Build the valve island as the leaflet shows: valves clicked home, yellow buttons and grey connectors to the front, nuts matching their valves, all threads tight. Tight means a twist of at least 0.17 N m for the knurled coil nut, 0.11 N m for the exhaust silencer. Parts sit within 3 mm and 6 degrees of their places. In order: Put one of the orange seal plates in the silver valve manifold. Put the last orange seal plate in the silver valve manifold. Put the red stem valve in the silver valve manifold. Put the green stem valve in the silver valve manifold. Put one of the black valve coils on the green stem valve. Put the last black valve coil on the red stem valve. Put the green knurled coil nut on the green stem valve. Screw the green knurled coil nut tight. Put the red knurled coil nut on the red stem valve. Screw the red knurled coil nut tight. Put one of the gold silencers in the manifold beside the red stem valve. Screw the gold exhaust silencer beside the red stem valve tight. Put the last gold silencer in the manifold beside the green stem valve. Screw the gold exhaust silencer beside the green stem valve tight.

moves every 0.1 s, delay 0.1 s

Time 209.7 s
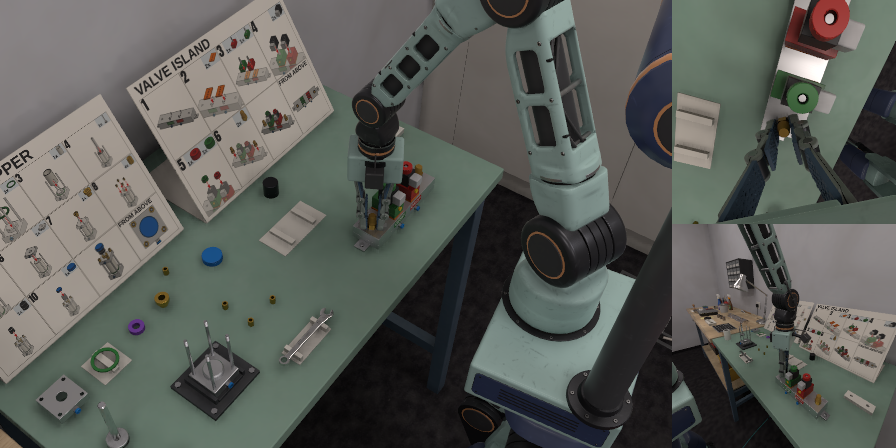C548 R518760489500600499598499482017e558618459

R501499501500554500500
R501499500500553500500
R501499500501554500500
R501499500501549499500
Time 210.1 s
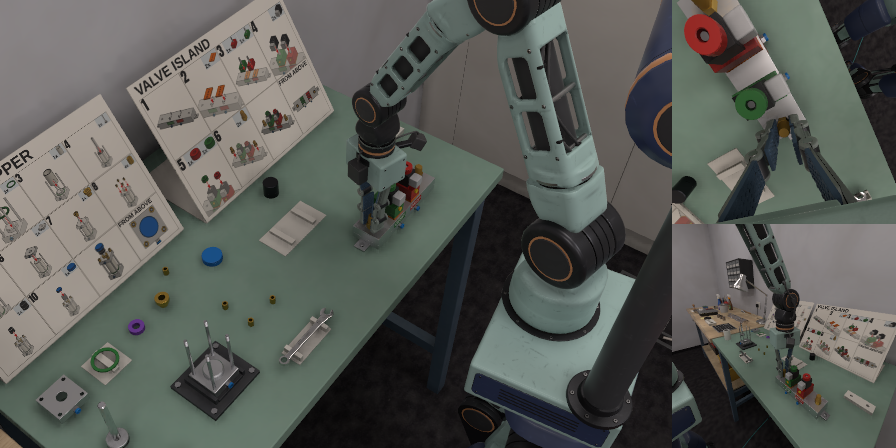C548 R518760490500600499546500411017e553618454

R501499500500539499500
R501499500500530500500
R501499500500523500500
R501499500500516500500e500500499
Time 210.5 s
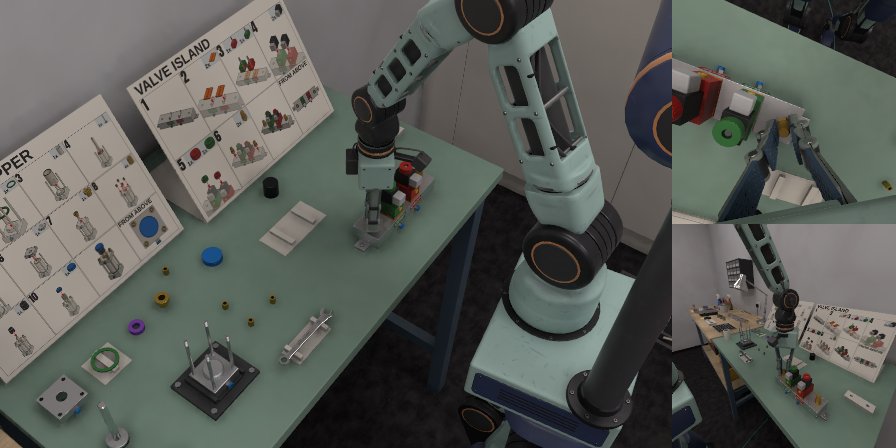C548 R517760490500600500497500400017e550618451

hold
hold
hold
R501499500500501500514
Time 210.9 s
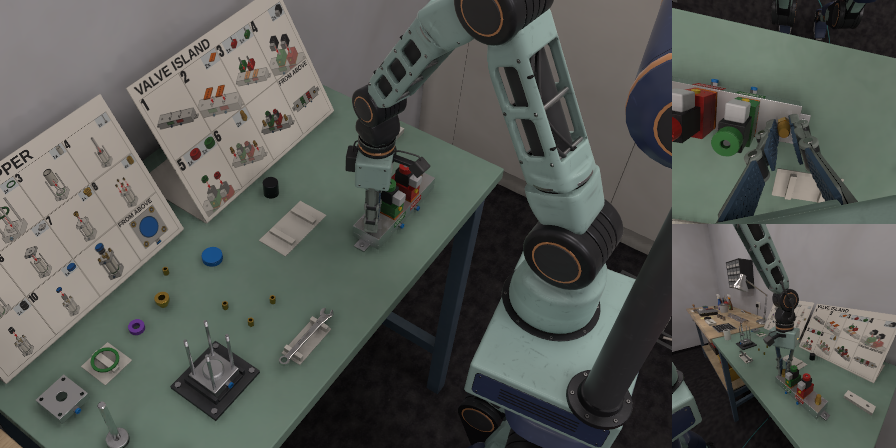C548 R518760490500600500483500401018e550618451

R501499500500501500508
hold
hold
hold
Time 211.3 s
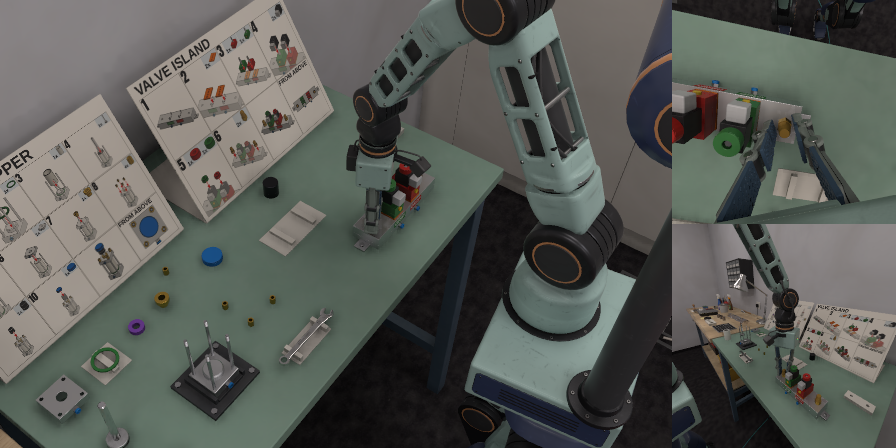C548 R518760490500600500483500402026e550618451

hold
R500496500500494500500
R500491500500485500500
R500484500500472500500
R500478500500459500494
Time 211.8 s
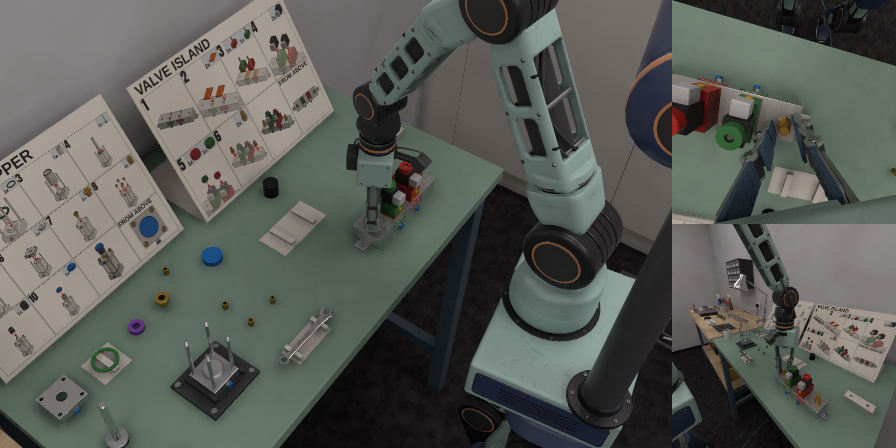C548 R518758490500600500493500400026e552617450

R500475500500450500500
R500475500500446500488
R499476500500444500500
R500478501500444499495
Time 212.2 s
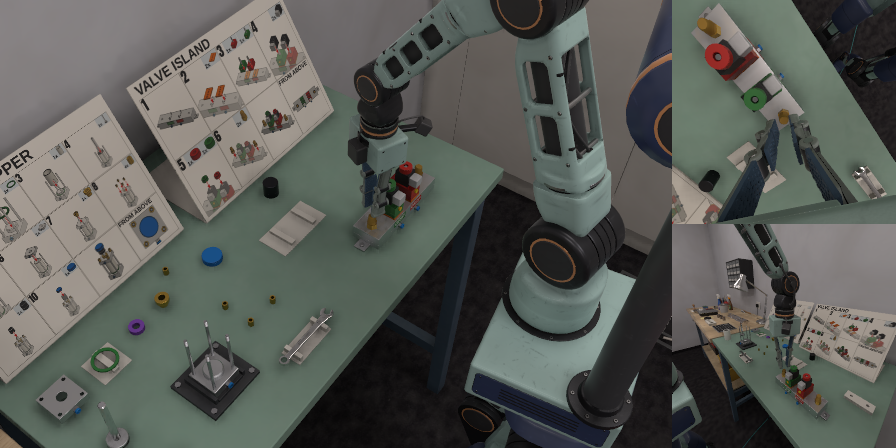C548 R518748490500600500560500420014e561613447

R504481505500444499500
R508485511500445500500
R515492521500448500500
R519500526500455499500
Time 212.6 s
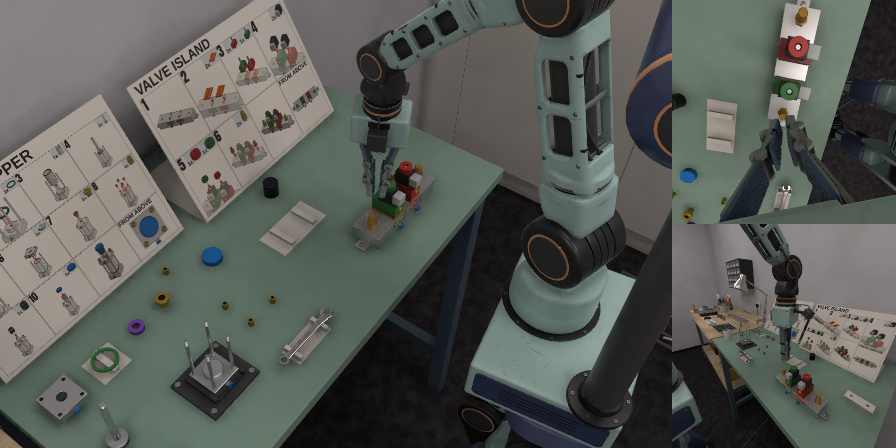C548 R520739493500600500600500502009e568611446

R515508520500470499500
R507512510500485500500
R502510503
R500507501
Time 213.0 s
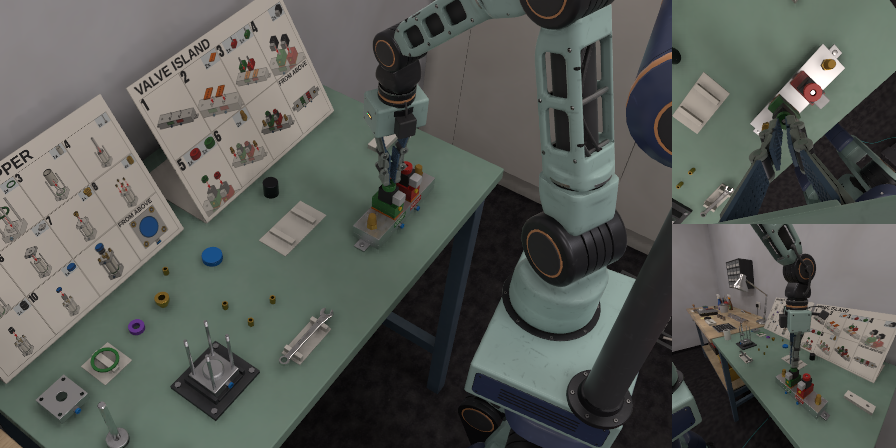C548 R525741500500600500592500539009e568613450

R500506500500500499500
hold
R501501499
R501496500500500500500
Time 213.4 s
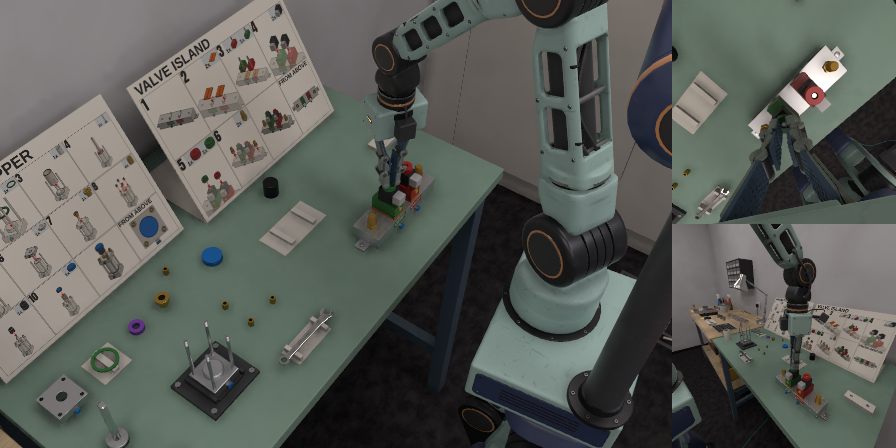C548 R525743500500600500592500540008e567613451

R501492500
R502490503
R508492512
R515494521
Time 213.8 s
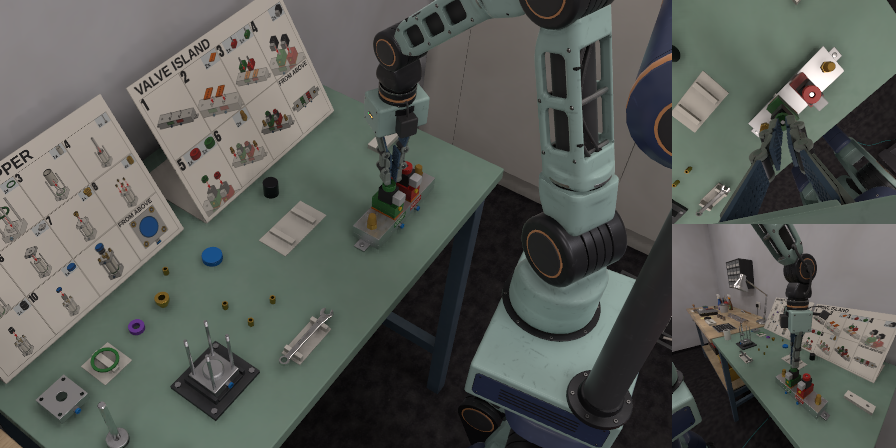C548 R526740501500600500592500540009e568612450

R518499525e506503512
R517504523
R511508514
R504509505
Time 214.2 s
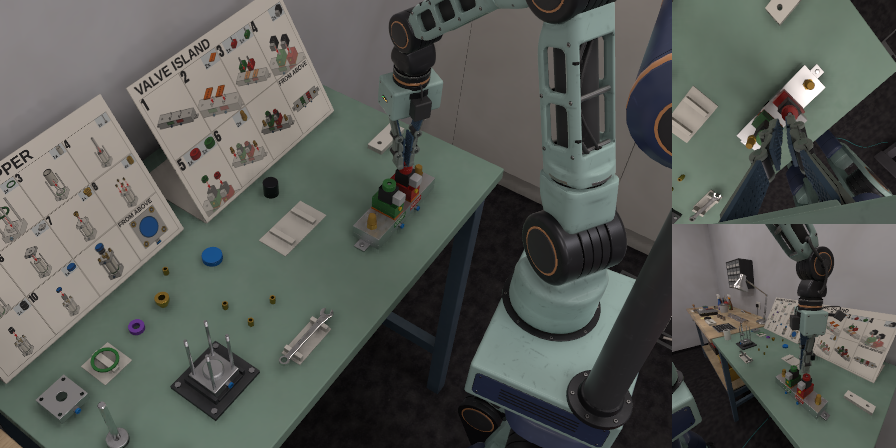C548 R533739511500600500592500540009e570613454

R501508501
R500506501
R500505500
R500505499
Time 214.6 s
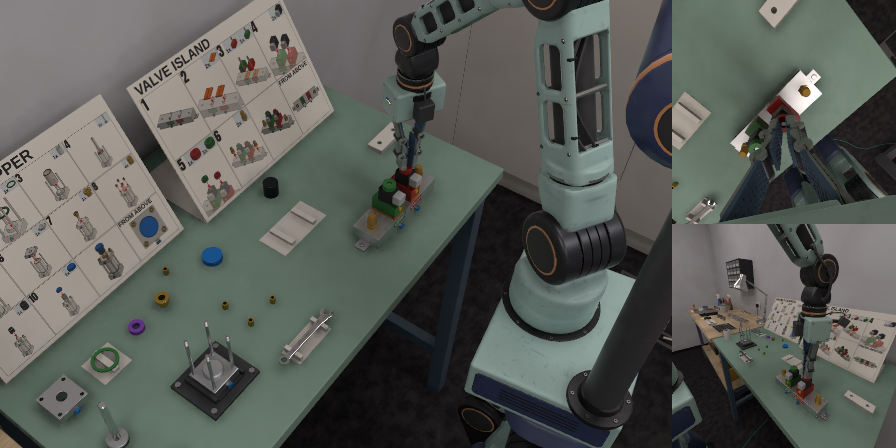C548 R534743512500600500592500540009e569615457

R500501500
R500497499
R500496499
R500497499
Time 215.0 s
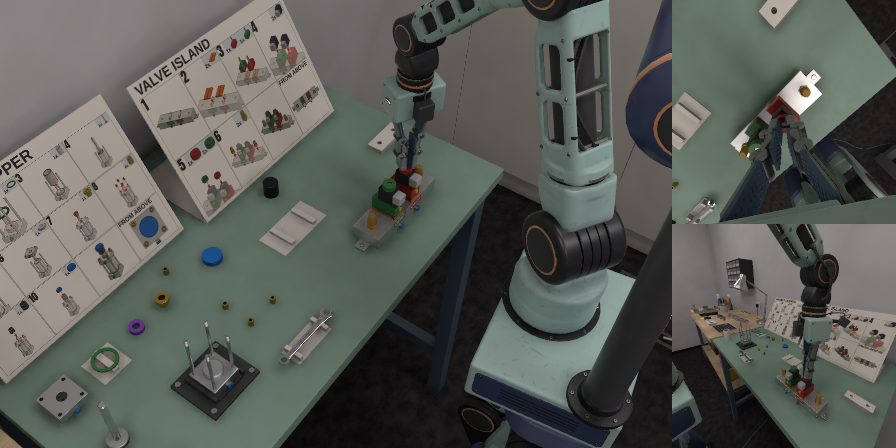C548 R534742512500600500592500540009e569614456

hold
hold
R500496500500494500505
R500490500500486500520
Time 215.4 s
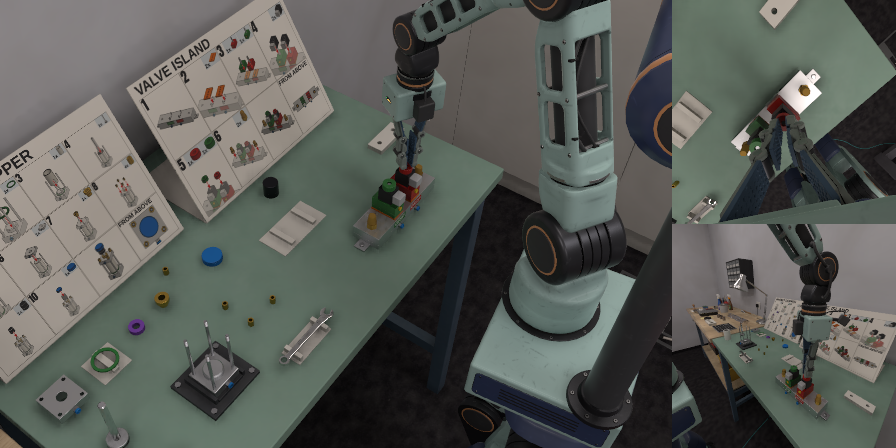C548 R534742512500600500592500540009e570614456

R500481501500474500500
R500474500500463500526
R500470500500458500500
R500472500500459500515
